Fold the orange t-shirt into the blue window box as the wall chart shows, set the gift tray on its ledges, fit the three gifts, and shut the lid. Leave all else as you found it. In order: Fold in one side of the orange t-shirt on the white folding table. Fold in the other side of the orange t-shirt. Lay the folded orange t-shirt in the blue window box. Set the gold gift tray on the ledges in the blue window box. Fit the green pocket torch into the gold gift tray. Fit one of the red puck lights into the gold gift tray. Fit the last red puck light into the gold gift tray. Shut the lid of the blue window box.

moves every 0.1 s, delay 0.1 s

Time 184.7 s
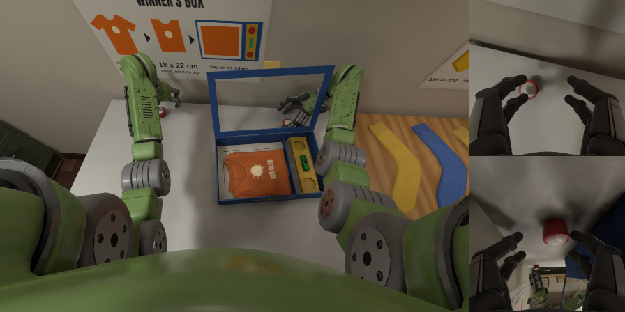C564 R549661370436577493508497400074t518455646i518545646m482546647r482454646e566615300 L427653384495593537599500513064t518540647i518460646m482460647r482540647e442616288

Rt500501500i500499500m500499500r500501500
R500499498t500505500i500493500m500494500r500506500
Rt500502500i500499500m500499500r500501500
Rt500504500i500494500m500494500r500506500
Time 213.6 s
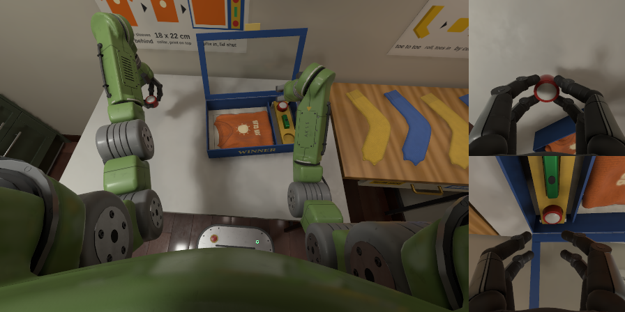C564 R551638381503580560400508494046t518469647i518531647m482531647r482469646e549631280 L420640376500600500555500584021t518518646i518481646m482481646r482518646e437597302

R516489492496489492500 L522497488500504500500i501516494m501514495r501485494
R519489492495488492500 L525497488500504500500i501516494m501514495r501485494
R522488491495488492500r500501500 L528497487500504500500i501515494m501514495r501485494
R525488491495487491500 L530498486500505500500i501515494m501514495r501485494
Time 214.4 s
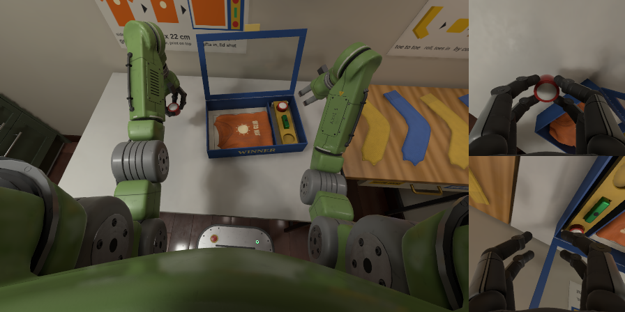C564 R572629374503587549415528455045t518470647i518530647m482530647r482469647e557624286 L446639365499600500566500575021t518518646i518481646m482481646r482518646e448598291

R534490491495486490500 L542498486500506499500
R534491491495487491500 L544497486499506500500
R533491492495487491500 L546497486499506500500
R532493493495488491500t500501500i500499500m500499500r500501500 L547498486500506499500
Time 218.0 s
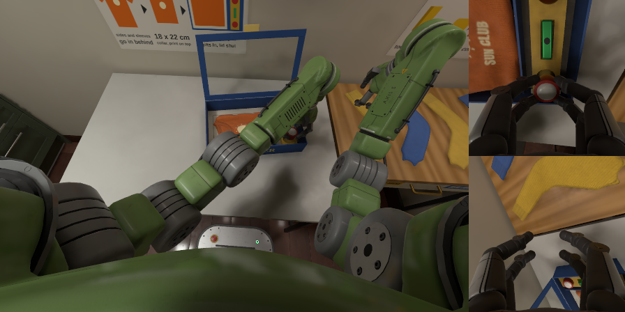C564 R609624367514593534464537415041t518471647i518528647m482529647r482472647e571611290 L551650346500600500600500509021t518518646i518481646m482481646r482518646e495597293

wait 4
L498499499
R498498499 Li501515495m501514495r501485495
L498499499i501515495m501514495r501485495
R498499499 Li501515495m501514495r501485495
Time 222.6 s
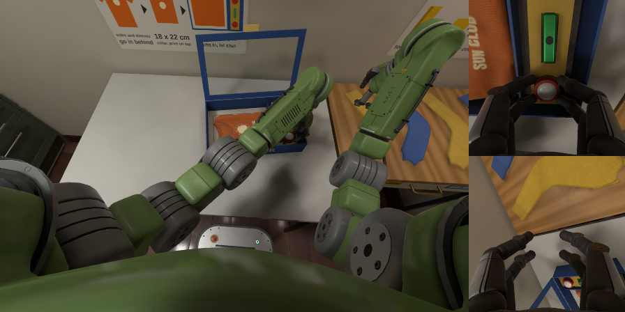C564 R609623367514593534464537415041t518471647i518528647m482529647r482472647e571611290 L550657347500600500600500509034t519525647i518475647m482475646r482525647e494600293

hold
Lt500501500r500501500
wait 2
L499498499
L499495499
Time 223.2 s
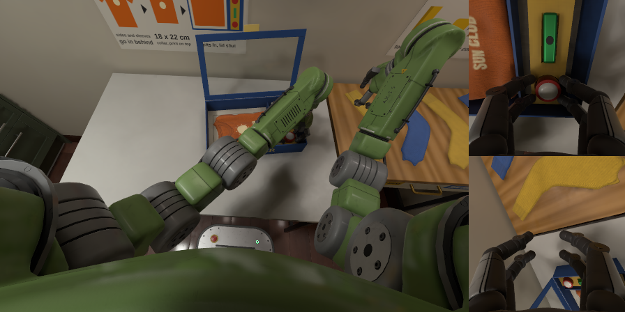C564 R609623367514593534464537415041t518471647i518528647m482529647r482472647e571611290 L550657347500600500600500509036t519527647i518474647m482474646r482526647e494600293

L499493499
L498490499
L498487499
L499485499
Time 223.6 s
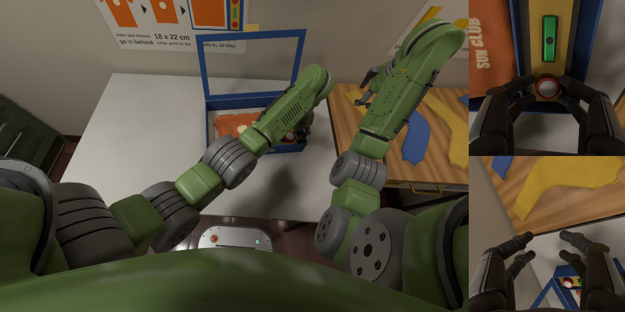C564 R609623367514593534464537415041t518471647i518528647m482529647r482472647e571611290 L550654347501600500600499509037t519527647i518474647m482474646r482526647e494599293

L499484499
L499484499
L499485499500500501500
L499490499
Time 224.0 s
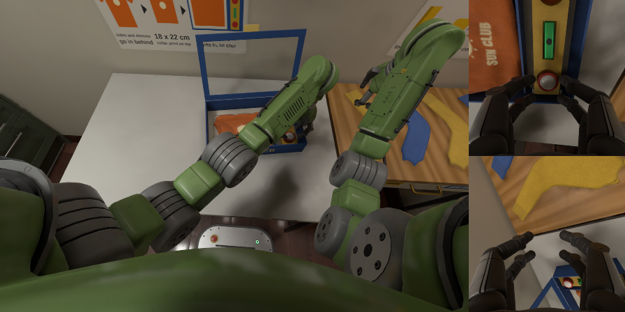C564 R609623367514593534464537415041t518471647i518528647m482529647r482472647e571611290 L550647347500600500600500509037t519527647i518474647m482474646r482526647e495595293

hold
hold
hold
R499497499 L498497499
R499493499e499491499 L499493499
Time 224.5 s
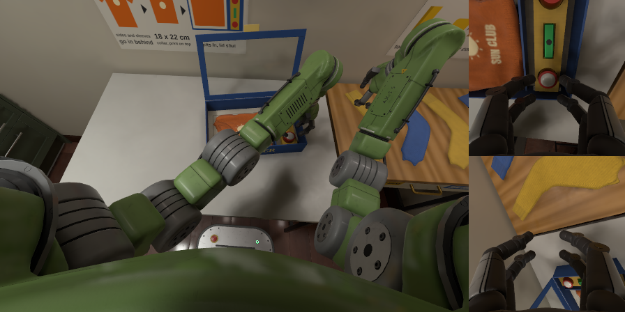C564 R609623367514593534464537415041t518471647i518528647m482529647r482472647e571610290 L550646347500600500600500509037t519527647i518474647m482474646r482526647e495594293

R499487499e499485498 L499487499
R498481498e500481499 L499481498
R498476498e500478500 L498477498e500479501
R499471499e500472501 L499472499e500474501
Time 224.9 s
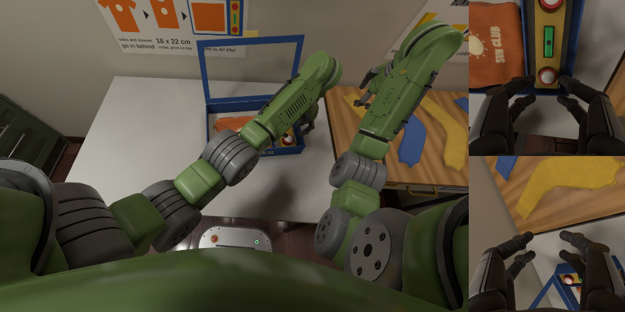C564 R609624367514593534464537415041t518471647i518528647m482529647r482472647e571611289 L550646346500600500600500509037t519527647i518474647m482474646r482526647e495595293

R499469499e501470502 L499469499e501471501
R499468499e501471502 L499468499e501471501
R499472499e501475502 L498473499e501475501
R499477499e501479501 L498478499e500478501
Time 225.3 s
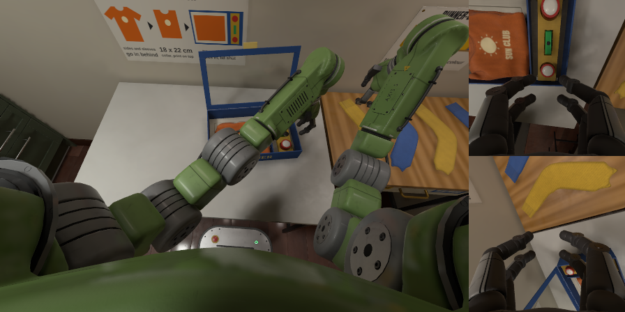C564 R609621367514593534464537415041t518471647i518528647m482529647r482472647e571607290 L550643347500600500600500509037t519527647i518474647m482474646r482526647e495592293

R499479499e500480501 L499479499e501479501
R499479499e500480501 L499479499e501479501
R499479499e500480501 L499479499e501479501
R499478498e500480501 L499479499e500479501
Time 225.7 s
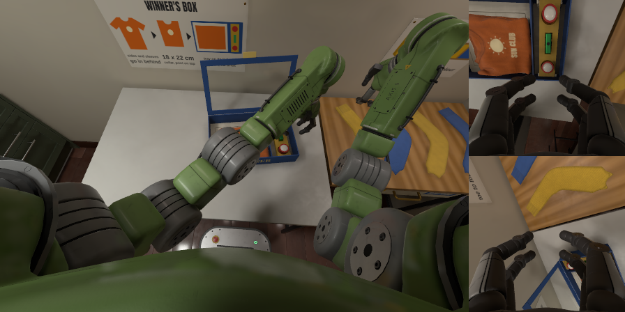C564 R609621367514593534464537415041t518471647i518528647m482529647r482472647e571608289 L550643347500600500600500509037t519527647i518474647m482474646r482526647e495593293

R498478498e500480501 L499479499e500479501
R498480499e500481501 L498480498e500480501
R499482499e500482500 L498482498e500481501
R499486499e500484499 L499486499e500484501
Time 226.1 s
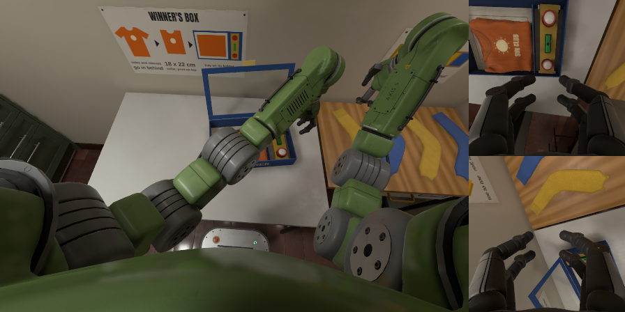C564 R609621367514593534464537415041t518471647i518528647m482529647r482472647e571608289 L550644346500600500600500509037t519527647i518474647m482474646r482526647e495593293

R499492499e500491500 L499493499e501491501
hold
hold
hold
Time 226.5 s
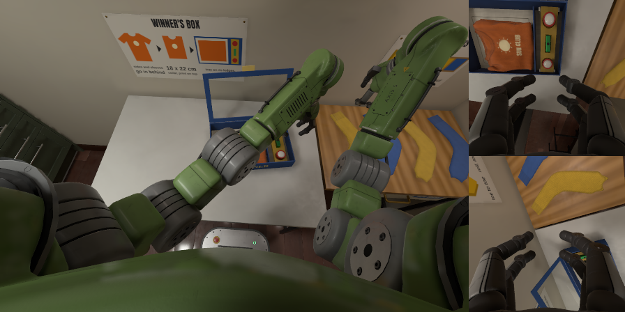C564 R609622367514593534464537415041t518471647i518528647m482529647r482472647e571609289 L550645347500600500600500509037t519527647i518474647m482474646r482526647e495593293

hold
R498498498 L498498499i500499500r500501500
L494498499501500500500t500501500i500498500m500499500r500502500
L489499499t500503500i500497500m500497500r500503500
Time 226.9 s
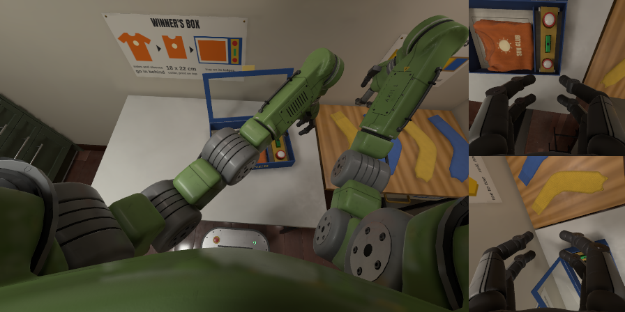C564 R609622367514593534464537415041t518471647i518528647m482529647r482472647e571609289 L548644347500600501600500509038t519527647i518473647m482473646r482527647e494593293

L485500499501499500500
L482500500i500498500r500502500
L479500501502499500500t500502500i500498500m500498500r500502500
L476501501502498500500t500503500i500497500m500497500r500503500
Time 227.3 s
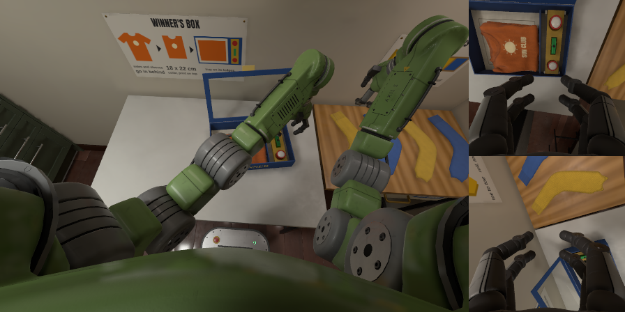C564 R609622367514593534464537415041t518471647i518528647m482529647r482472647e571608289 L542645347500600502599500510043t519530647i518471647m482471646r482530647e489596291

L473502501501498501500
R498498499 L470502501501498501500t500502500i500497500m500497500r500502500
R493498500500499500500 L466502502502499500500r500502500
R487499502501498500500 L463504502502499501500t500502500i500497500m500497500r500503500
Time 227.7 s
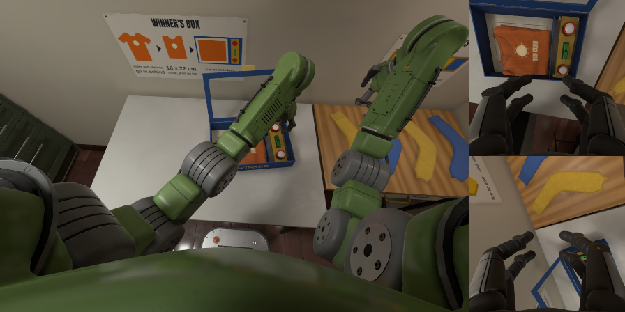C564 R608622367514593534464537414041t518471647i518528647m482529647r482472647e570608289 L529646348500600505599500513049t519532647i518468647m482468646r482532647e481600287

R482499503501498499500 L459504503502498501500t500502500
R479499504500497499500 L456504504502498501500t500503500i500498500m500498500
R477499506500497500500 L454505503502498501500i500498500m500498500r500502500
R475499508500497500500 L452506503502498501500t500503500i500497500m500497500r500503500
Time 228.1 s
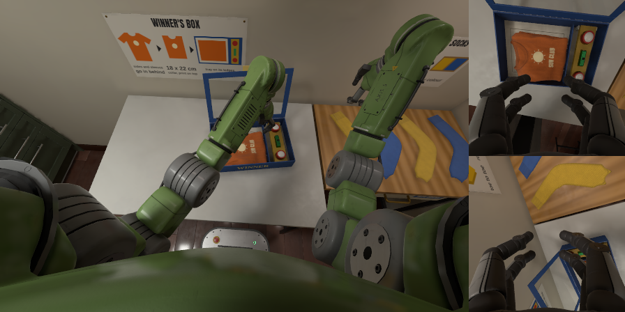C564 R600622370513593535468538413041t518471647i518528647m482529647r482472647e567609290 L511648350499600508599500516054t519535647i518465647m482465646r482534647e470605282

R474499509501496500500 L451506504502498501500
R471499510501496500500 L449506504502498501500t500502500i500497500m500497500r500503500
R468499511500496500500 L448507504502498501500t500502500
R466498513501496500500 L447507505502498501500t500503500i500497500m500497500r500503500
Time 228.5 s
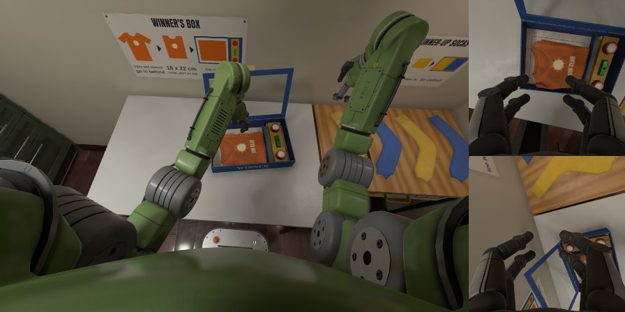C564 R587622375511592537473538412041t518471647i518528647m482529647r482472647e562609292 L489651353498599511598500519059t519537647i518462647m482462646r482537647e461609277

R465498514501496500500 L448506504502498501500
R464499515501496500500 L449505504502498501500t500502500i500497500m500497500r500503500
R463499517501496500500 L451505504502498501500t500502500
R461499518501495500500 L453505503502498501500t500503500i500497500m500497500r500503500
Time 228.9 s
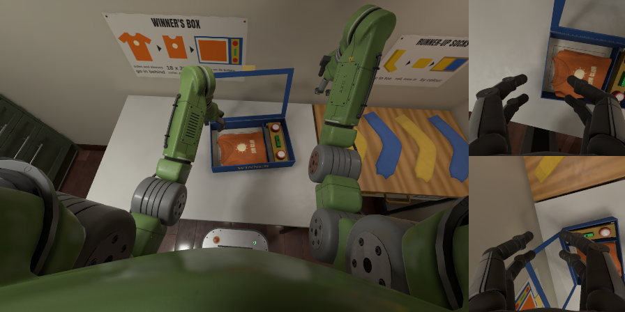C564 R572622382509592538478539411041t518471647i518528647m482529647r482472647e556609296 L467654355497599514598499521064t519540647i518460647m482460646r482540647e454611273

R461499518501495500500 L456504503502498501500
R461499519501495500500 L458504503502498501500t500502500i500497500m500498500r500503500
R461499519501495500500 L461503503502498501500t500502500m500498500
R462500519501495500500 L464503502501498501500t500502500i500497500m500497500r500503500
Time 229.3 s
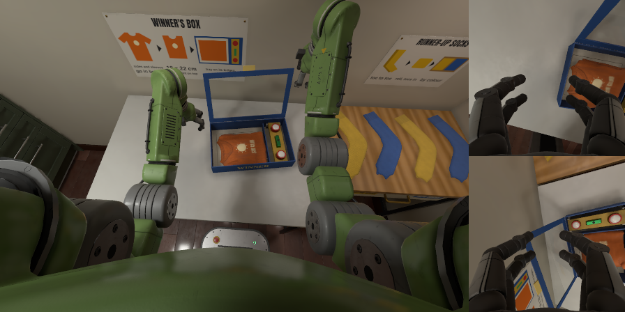C564 R554622391507592539485540409041t518471647i518528647m482529647r482472647e549606301 L448656357497599517597499524070t519543647i518457647m482457646r482543647e449613271

R463500519501495501500 L468502501502498501500t500502500
R463499519501495501500 L471502501t500502500i500498500m500497500r500502500
R465500518501496500500 L474501501501499501500t500503500i500498500r500502500
R467500517501496500500 L477500501501499501500i500498500m500498500r500502500
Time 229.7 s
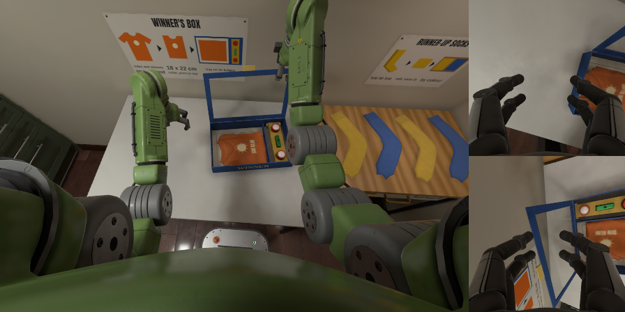C564 R538622400504592540491540409041t518471647i518528647m482529647r482472647e542602307 L435657358496598519597499526075t519545647i518455647m482454646r482545647e446613271

R470500516501495500500 L481500500502499501500t500503500i500497500m500498500r500503500
R472501515502495500500 L485499500m500498500
R475501513502496501500 L492499499501499500500
R477501512501496501500
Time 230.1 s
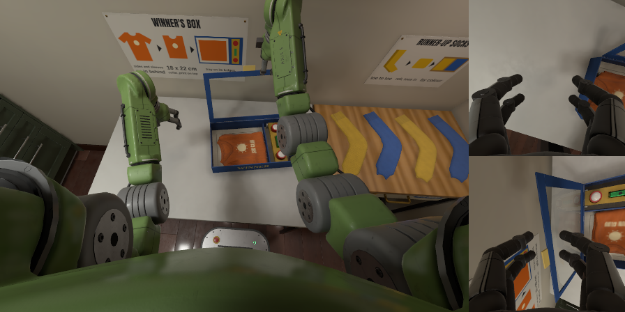C564 R525623407501591541497541409041t518471647i518528647m482529647r482472647e536597311 L428657358495598520596499527080t519548647i518452647m482453646r482548647e445614271

R480501511501496500500
R482502509501496500500
R485502507501496500500
R488501506501497500500
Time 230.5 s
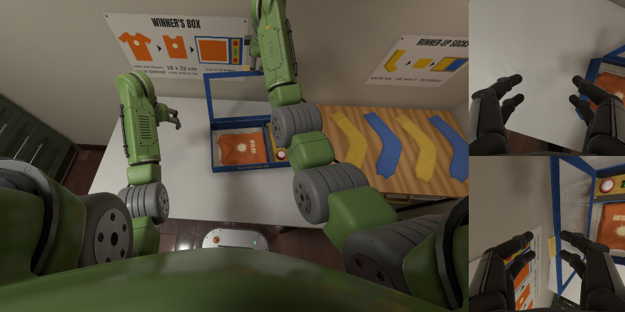C564 R517624412499591542503542409041t518471647i518528647m482529647r482472647e532593314 L428657358495598520596499528080t519548647i518452647m482452646r482548647e445614271

R490501505501497500500
R491501504501497500500
R493501502501497501500
R496501501
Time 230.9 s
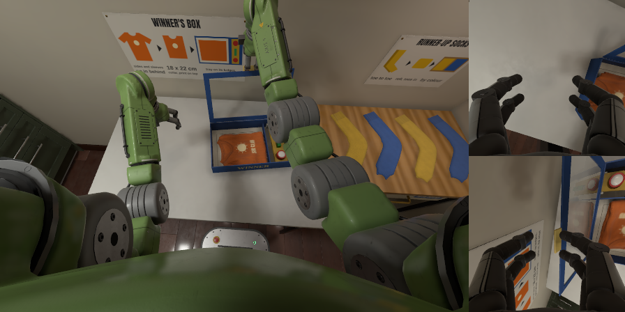C564 R512625415497591542507542410041t518471647i518528647m482529647r482472647e531591316 L428657358495598520596499528080t519548647i518452647m482452646r482548647e445614271

R499500500500499500500
R500500499
hold
hold
